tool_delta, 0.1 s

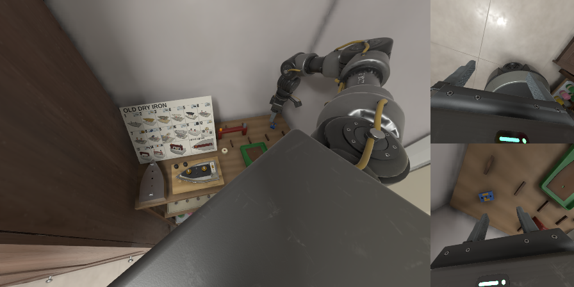R 328 606 615, -1 100 -1, -52 -1 -85, 60. L -277 1041 -444, 0 100 0, -32 0 95, 110. Base. Head -40 55. Camera 1528, 0 82 57, 100 0 0

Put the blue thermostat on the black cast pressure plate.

R514462527501501504500 L500500500 B500500500
